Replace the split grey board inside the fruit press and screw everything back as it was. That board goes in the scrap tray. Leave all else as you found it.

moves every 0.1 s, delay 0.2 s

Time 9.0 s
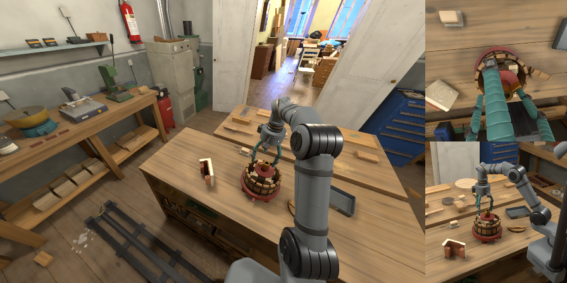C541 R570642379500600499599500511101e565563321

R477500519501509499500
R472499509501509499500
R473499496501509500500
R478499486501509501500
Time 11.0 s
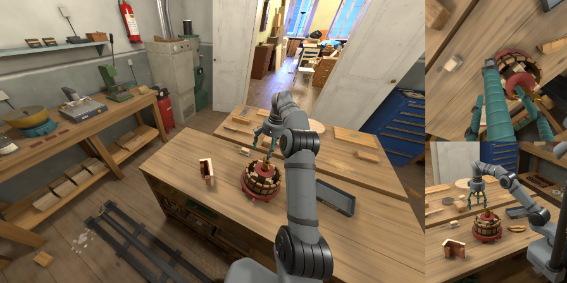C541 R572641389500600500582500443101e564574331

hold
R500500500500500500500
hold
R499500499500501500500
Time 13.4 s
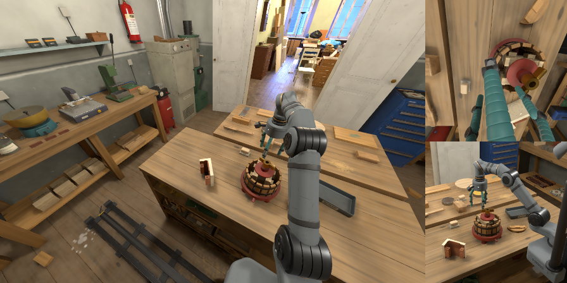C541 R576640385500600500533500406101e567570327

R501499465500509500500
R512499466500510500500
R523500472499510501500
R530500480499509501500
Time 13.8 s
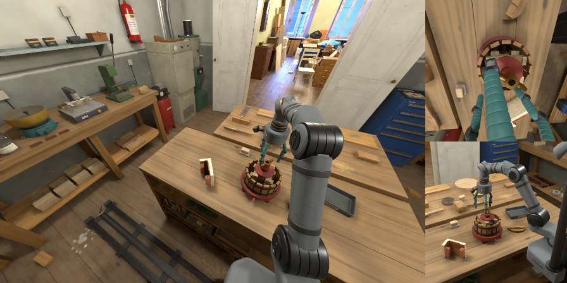C541 R574640371501600501517501401100e563556312

R534500492499509500500
R533500503499509500500
R528500514499509500500
R519500521499509500500
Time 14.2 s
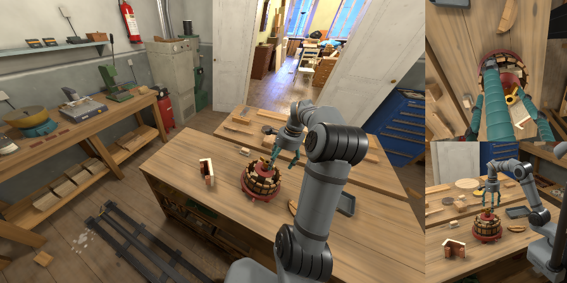C541 R587640367500600501503501400102e570556311

R507500525500510499500
R495500526500510499500
R483499521500509500500
R476500513501509500500
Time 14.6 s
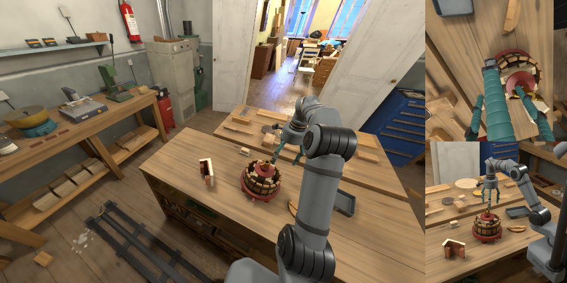C541 R591640376500600499488499401101e573564320

R472500501501509499500
R471499490501510500500
R475499479500510500500
R484499471500509500500
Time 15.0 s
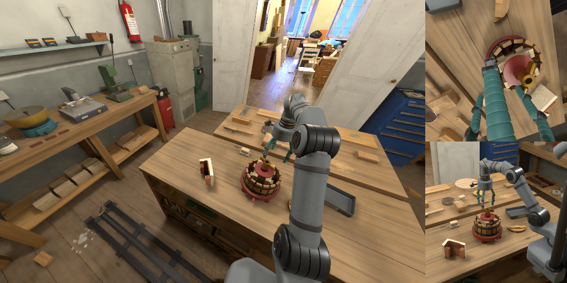C541 R581640378500600500476500403101e569564322

R495499466500509500500
R505499465500510500500
R516499470499510501500
R521500478499508501500
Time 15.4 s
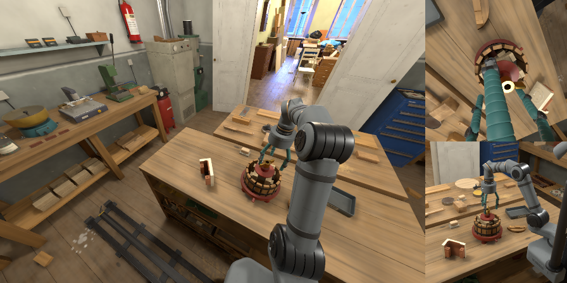C541 R576639366501600501462501407101e563555311

R505500489499505500500
R482499499
R468497515
R470498526
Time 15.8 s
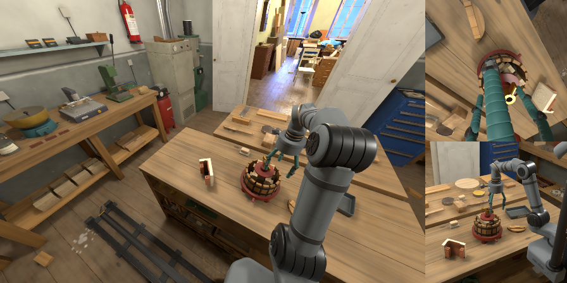C541 R577639359500600501453501412101e562551303

R482500521
hold
R500499500
hold
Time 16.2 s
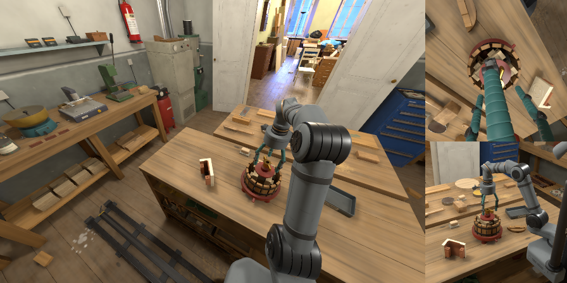C542 R570639366501600500453500412101e559554308

R500500501500500501460
R501500501500499501460
R502500500500498500460
R501499499500498500461
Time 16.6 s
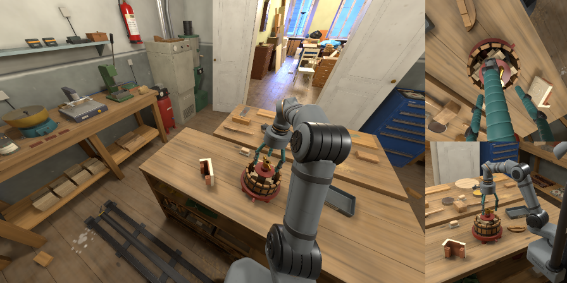C541 R570638366500600500453500411095e559554309

hold
hold
R500500500500500500460
R500500500500500500460
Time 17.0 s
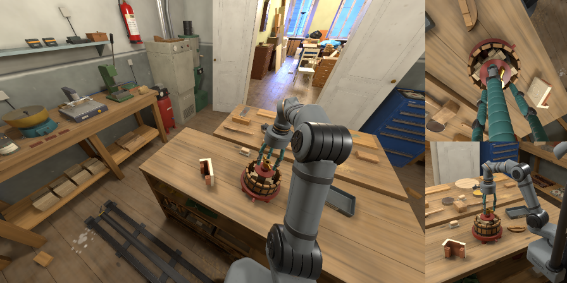C541 R570638366499600500455500411061e559554309

R500500500500500500460
R500500500500500500460
R500500500500500500465
hold
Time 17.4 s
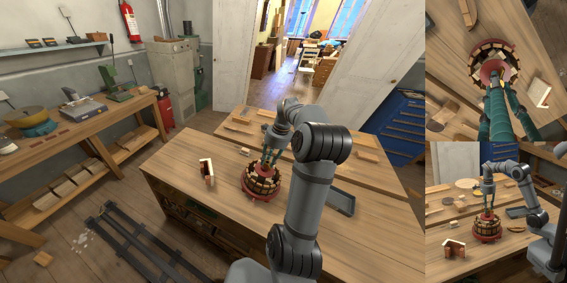C541 R570638366499600500455500411034e559554309

hold
hold
R500500500500497500500
R500500500500479499500
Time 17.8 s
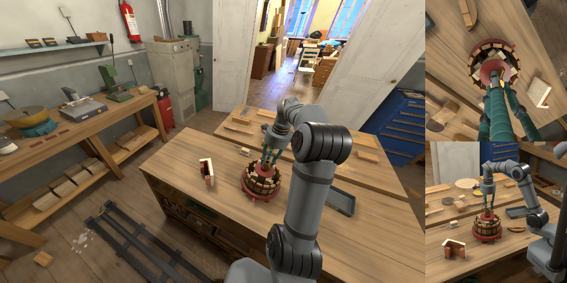C541 R570638366499600500455500411033e559554309

R500500500500459499500
R501500500500449500500
R501500500500447500500
R500500500500447500500
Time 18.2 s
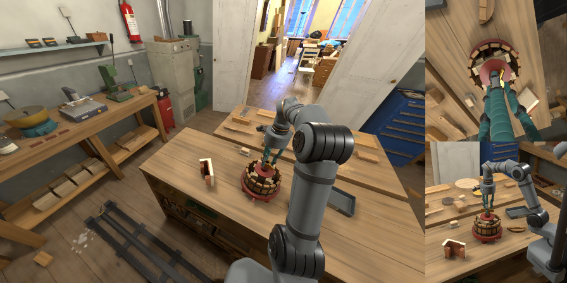C541 R570638366500600500504500400033e561554309

R500500500500447499500
R500500500500447500500
R500500500500447500500
R500499500500447500500
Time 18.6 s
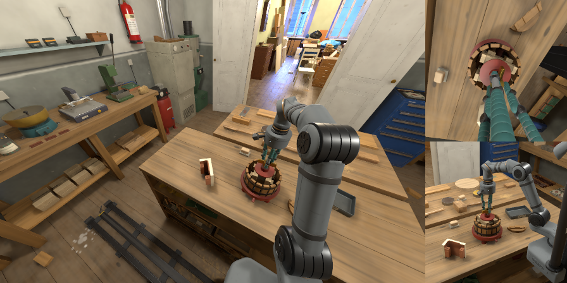C541 R570638366500600500573500432033e563554309

R500499500501448500500
R500499500501447500500
R501498500500451500500
R500494500500469500500
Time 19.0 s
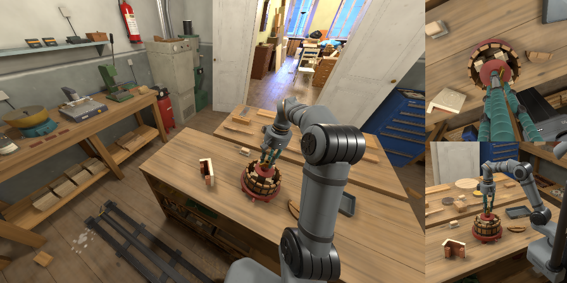C541 R570638366500600501600500504033e566554308

R500492500500489500500
R500494500
hold
R500498500
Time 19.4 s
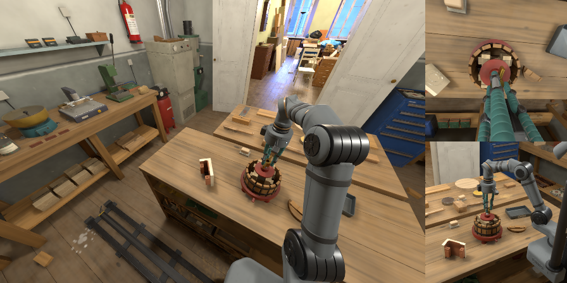C541 R570636366500600500595500531033e566554307

R500498500
hold
R500497500500501500500
R502485500500506500500
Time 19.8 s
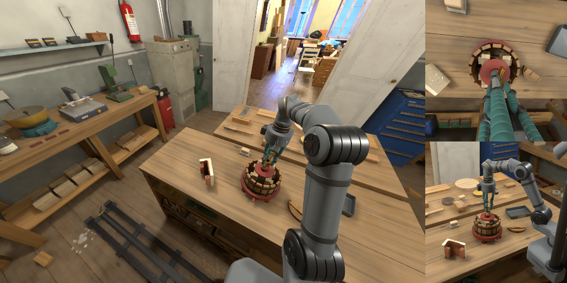C541 R570635366500600500595500531033e566554308

R508474498500512500500
R524478494500515500500
R542488491500515500500
R552496490500515500500
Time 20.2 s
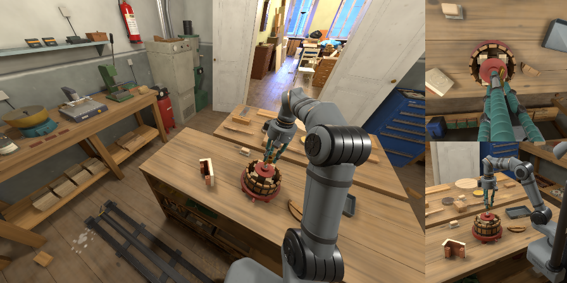C541 R575628365500600500599500516033e568554306

R554499490500516500500
R552500490500516500500
R551501490500515500500
R550508490500515499500
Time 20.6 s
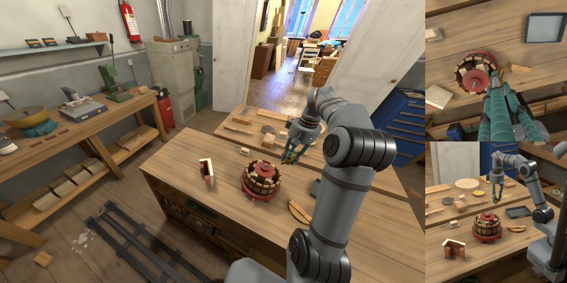C541 R597627361499600500600501493033e579554304

R548516490500515499500
R539528492500515500500
R529538495500515500500
R518547497500516499500
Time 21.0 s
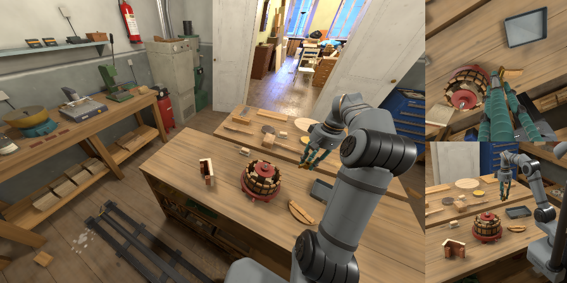C541 R615632357500600500596500474033e587556304

R507551499500515499500
R500552500500515499500
R499552501501515500500
R499552501501515500500
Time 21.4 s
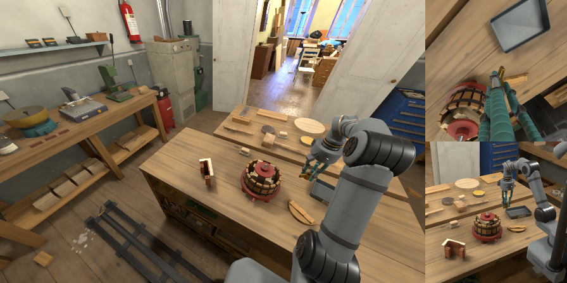C541 R622656355500600499586500450033e594561308

R499551501500514500500
R498547500500510500500
R498540500
R498528500
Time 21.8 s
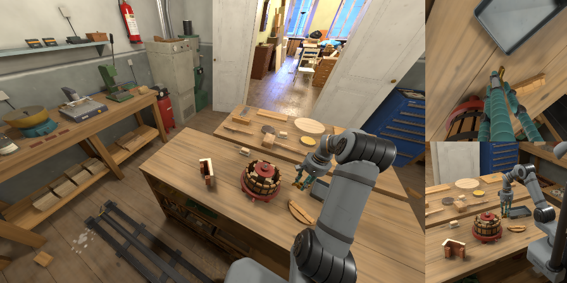C541 R622678355499600499575500434033e597568315

R499518501
R499508501
R499502500
hold
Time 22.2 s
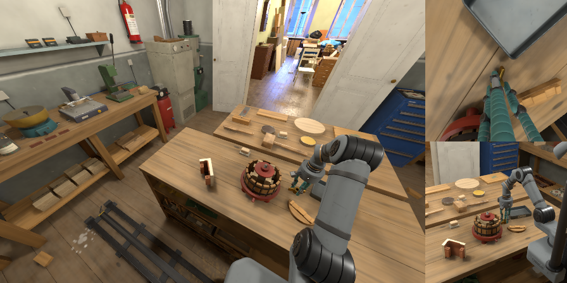C541 R622686356499600500574500433033e599573319

R499502500500500500500
R499503500500500500523
hold
hold
hold
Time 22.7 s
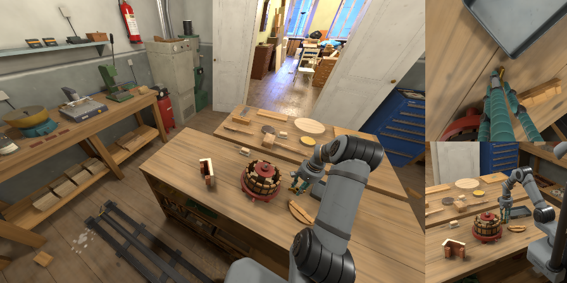C541 R622686356500600500574500433036e599573319

hold
hold
R500497500
R500485500
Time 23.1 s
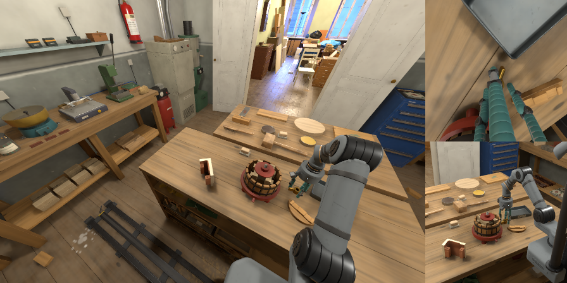C541 R621687356500600500574500433056e599573319

R500470500
R500457500500496500500
R500451499500492500500
R500448499500490500500
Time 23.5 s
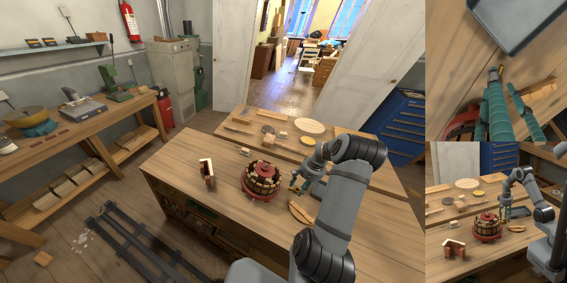C541 R621678356500600500575500434056e596567314

R499447500499489500500
R495448501499489500500
R489450502499489500500
R478456504500489500500
